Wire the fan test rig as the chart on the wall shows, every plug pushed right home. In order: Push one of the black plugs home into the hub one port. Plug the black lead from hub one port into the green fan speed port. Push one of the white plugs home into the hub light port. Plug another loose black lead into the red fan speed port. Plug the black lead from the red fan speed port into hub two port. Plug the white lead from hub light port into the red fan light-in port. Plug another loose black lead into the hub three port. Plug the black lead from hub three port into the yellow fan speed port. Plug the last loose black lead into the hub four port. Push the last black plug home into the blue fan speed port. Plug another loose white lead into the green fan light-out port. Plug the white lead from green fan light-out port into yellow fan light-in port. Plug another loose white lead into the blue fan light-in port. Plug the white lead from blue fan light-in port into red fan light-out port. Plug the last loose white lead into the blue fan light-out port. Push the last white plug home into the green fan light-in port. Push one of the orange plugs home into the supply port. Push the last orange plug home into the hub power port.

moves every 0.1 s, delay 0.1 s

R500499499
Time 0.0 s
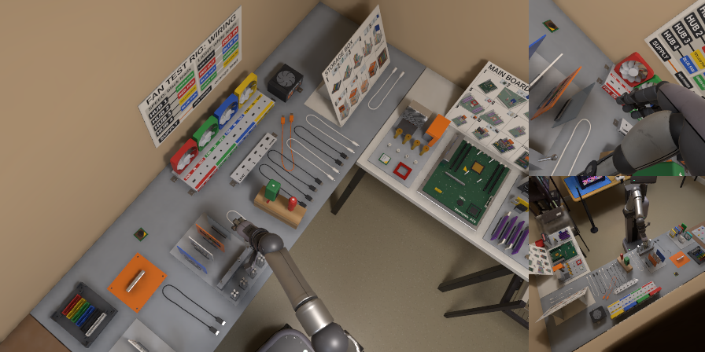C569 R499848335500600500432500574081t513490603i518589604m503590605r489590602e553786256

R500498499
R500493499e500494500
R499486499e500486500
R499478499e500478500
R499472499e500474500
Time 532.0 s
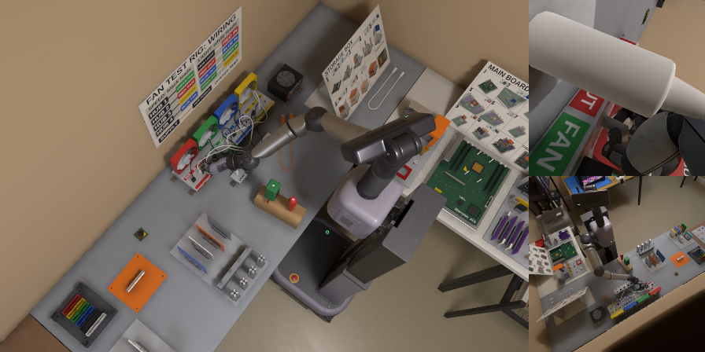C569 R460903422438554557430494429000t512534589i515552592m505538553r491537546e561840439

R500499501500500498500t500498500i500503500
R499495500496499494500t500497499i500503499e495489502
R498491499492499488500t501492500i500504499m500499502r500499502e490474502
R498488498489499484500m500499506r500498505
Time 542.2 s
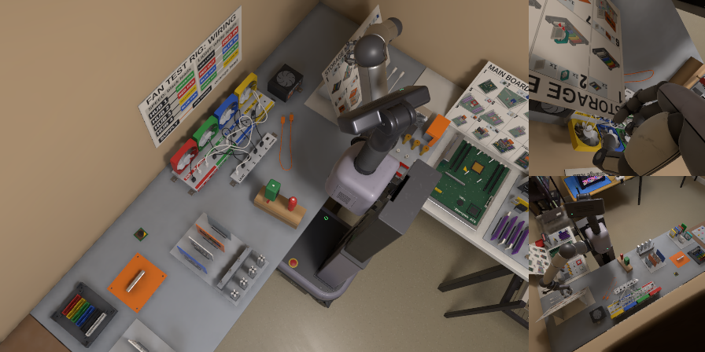C569 R590835508425550544503569428009t515525590i515554592m505537563r492534555e585756449

R553544524499500470500
R553545523501499470500
R554545523503499470500
R554545522505498470500
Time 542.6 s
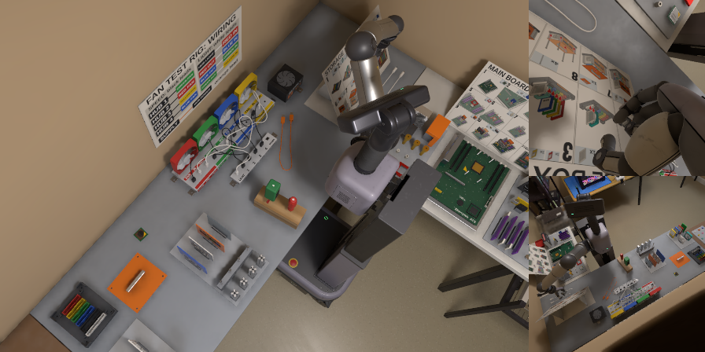C569 R609851515446573542526562426009t515525590i515554592m505537563r492534555e583767461

R554546521505498469500
R554546520505497469500
R554547519504497469500
R554548517503497470500
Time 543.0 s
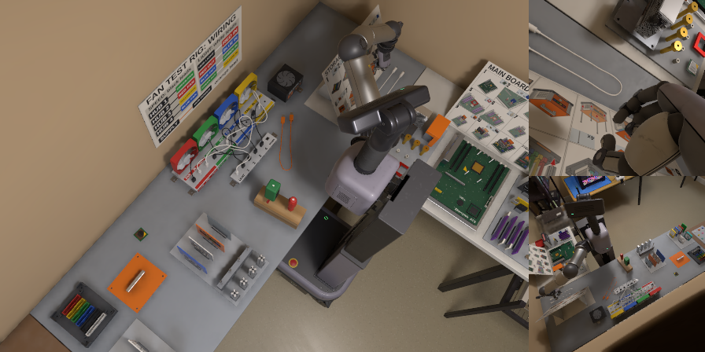C569 R627865521470585544546553429009t515525590i515554592m505537563r492534555e580782470

R554549516503497470500
R554550515503496469500
R553549514504494469500
R550546513505494471500
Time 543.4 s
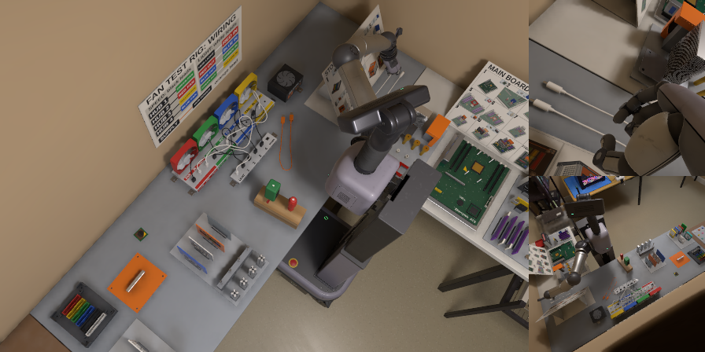C569 R646881526499589545564535432009t515525590i515554592m505537563r492534555e580802477

R545542511506493475500
R537535508506494479500
R528527505505495484500
R516516502504497490500
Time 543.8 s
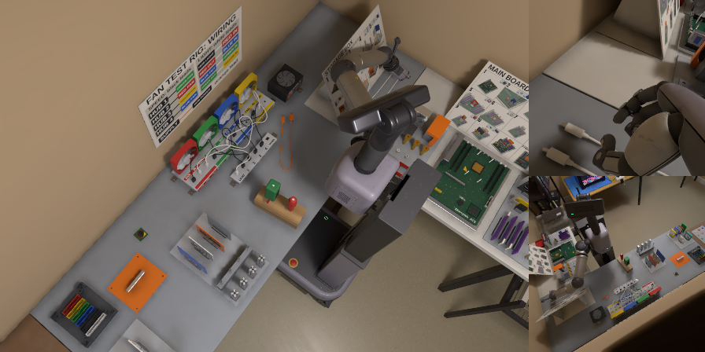C569 R665897531524583550578514439009t515525590i515554592m505537563r492534555e583824478

R507508501
hold
R500500499
hold
